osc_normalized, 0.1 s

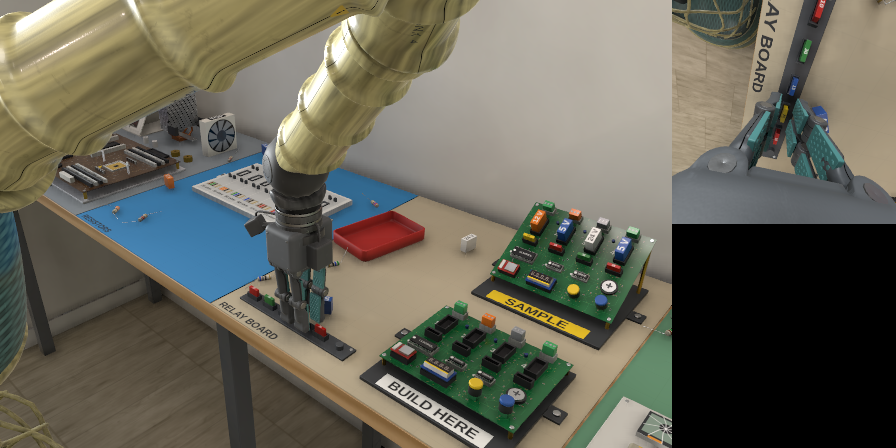R 495 -250 34, 1 0 -100, 99 11 1, 18. Base. Camera 55 -838 556, 58 67 -46, 76 -65 0

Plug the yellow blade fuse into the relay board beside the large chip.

[0.000, 0.000, 0.000, 0.000, 0.000, 0.000, 0.99, 0.000, 0.000, 0.000]
